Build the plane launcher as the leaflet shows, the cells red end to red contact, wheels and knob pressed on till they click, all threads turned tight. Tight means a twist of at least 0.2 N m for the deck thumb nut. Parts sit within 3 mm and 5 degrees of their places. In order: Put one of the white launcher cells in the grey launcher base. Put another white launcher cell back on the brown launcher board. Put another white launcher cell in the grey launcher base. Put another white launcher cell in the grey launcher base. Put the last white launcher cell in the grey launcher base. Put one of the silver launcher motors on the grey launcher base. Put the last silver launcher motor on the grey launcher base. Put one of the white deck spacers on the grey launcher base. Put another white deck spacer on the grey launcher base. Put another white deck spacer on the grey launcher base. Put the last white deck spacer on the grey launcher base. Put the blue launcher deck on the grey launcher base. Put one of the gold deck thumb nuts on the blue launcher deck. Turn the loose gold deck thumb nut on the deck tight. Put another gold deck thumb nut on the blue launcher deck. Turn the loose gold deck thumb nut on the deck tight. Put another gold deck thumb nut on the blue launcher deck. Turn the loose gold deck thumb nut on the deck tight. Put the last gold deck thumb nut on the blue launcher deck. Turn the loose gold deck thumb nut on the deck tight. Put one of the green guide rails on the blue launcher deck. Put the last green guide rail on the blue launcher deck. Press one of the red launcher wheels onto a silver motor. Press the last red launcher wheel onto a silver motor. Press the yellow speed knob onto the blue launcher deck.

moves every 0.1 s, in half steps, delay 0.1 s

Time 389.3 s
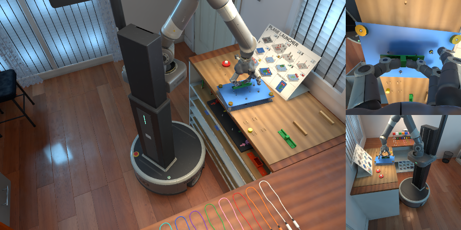C549 R588764533504600501597496526008t500483657i530595676m500515660r470596676e522619539

R502506496
R500506497
R500504497
hold
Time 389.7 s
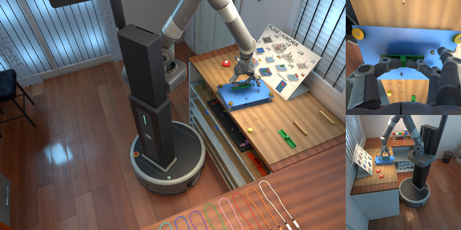C549 R588766533504600501597496524008t500483657i530595676m500515660r470596676e523620539

R500500500
hold
hold
hold
R502510499503502500500
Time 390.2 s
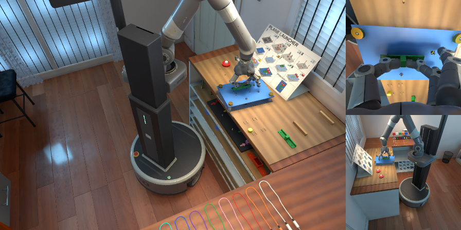C549 R588766533504600501597496524008t500483657i530595676m500515660r470596676e523620539

R502520499507504502500
R500520497504502502500
R500514497
R500510500
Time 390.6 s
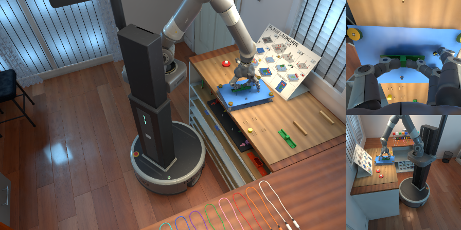C549 R588770532503600504597496523008t500483657i530595676m500514659r470596676e526622537

R501510502
hold
hold
Rt500505498m500492496r500499500
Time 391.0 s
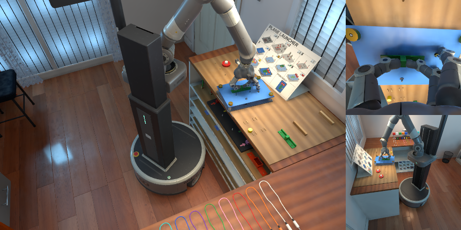C549 R588771533504600503597496523008t500483657i530595676m500514659r470596676e527623537

R500502500t500502500m500497499
R500500500t500499500m500501500r500501500
R502496499t500498500m500502500r500501500
R503480497t500496500m500503500
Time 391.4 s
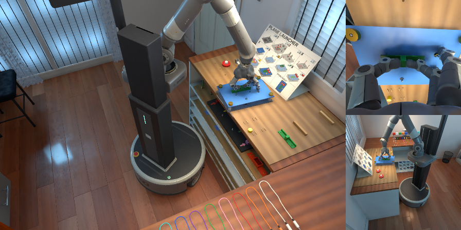C549 R588771533504600503597496523011t500482657i530595676m500516660r470596676e527623537

R505464490500504500500t500496500m500504500
R520470462500520500500t500493500i500514493m500508500r500513492
R537484429500534500500i500517491m500506500r500517490
R550498410500542500500i500517490r500516490
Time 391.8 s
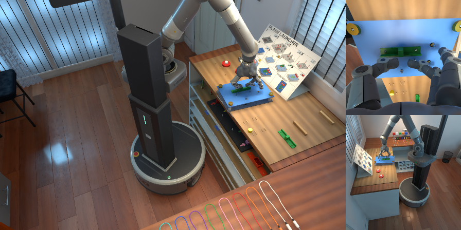C549 R591765527504600503599495513021t500477657i530601673m500521660r470602673e525621536

R552504403498546501500i500516489r500516489
R552508400498546501500i500514490r500513490
R553510399499546498500i500511492
R552510400499548498500i500506495
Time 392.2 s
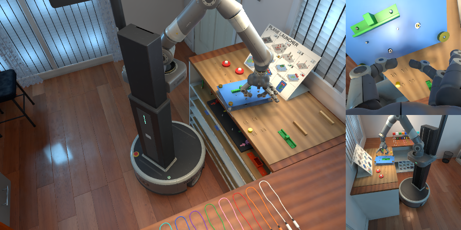C549 R603766505504600501597497478027t500474657i530621661m500524660r470621660e533627531

R553508402497548500500r500502498
R553510402497546500500
R553510399499546498500i500502498r500501499
R553510399499546498500
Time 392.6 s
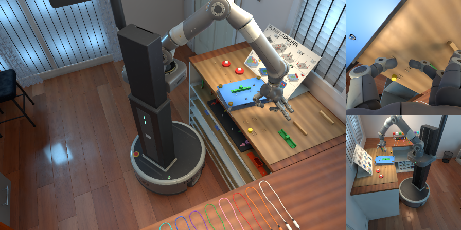C549 R615769482503600499583497444027t500473657i530623659m500524660r470624658e544638525

R553510402499546498500
R553512402497546500500
R552514400497546500500i500503497
R547516413497540497500
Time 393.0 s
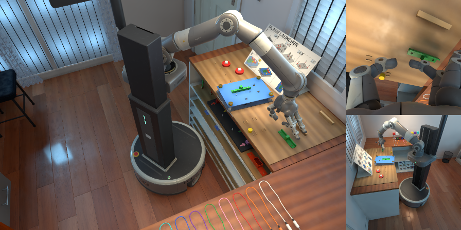C549 R627771460501600497557497418027t500473657i530623659m500524660r470624657e554654516

R537518426497534497500
R524518451499524498500
R512520471499514498500
R504514486
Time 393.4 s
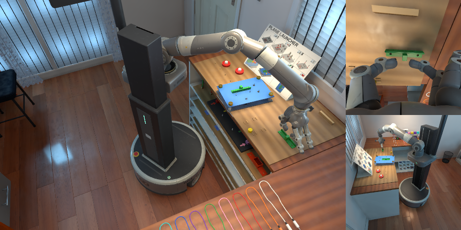C549 R634775446501600496536496407027t500473657i530622659m500524660r470624657e560672507

R499508496
R499504498
hold
hold
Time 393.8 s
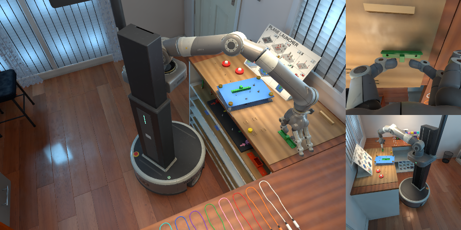C549 R634777445501600496535496406027t500473657i530622659m500524660r470624657e560675506

hold
hold
hold
R500500503
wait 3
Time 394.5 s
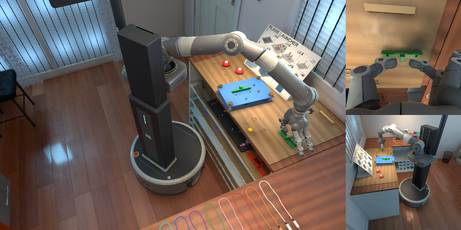C549 R634777445502600496535496407027t500473657i530622659m500524660r470624657e560674506

R496512501
R493522501
R496524501
R500518500
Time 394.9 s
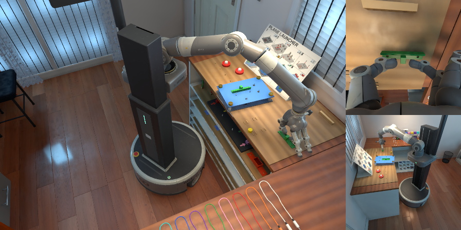C549 R633780445502600496535496407027t500473657i530622659m500524660r470624657e560675506

R500512500
R500508500
hold
hold
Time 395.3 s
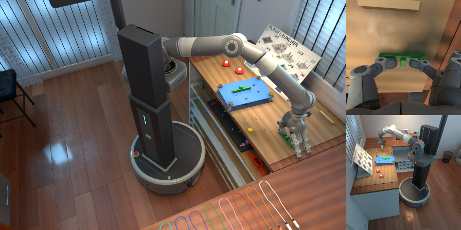C549 R633783445501600496535496407027t500473657i530622659m500524660r470624657e561676506

hold
Rt500505500i500502498m500495500
hold
Rm500495500
Rt500503500i500503497m500495500
Rt500503500m500495500
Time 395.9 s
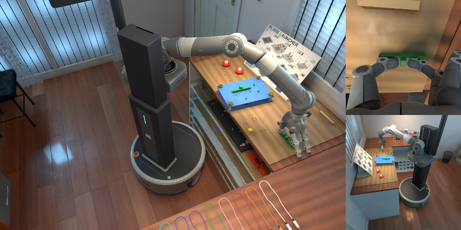C549 R633783445502600496535496407019t500477657i530621660m500519660r470624657e561676506

Rm500495500
Rt500504500m500495500
Rt500504500m500495500
Rt500500499m500498498
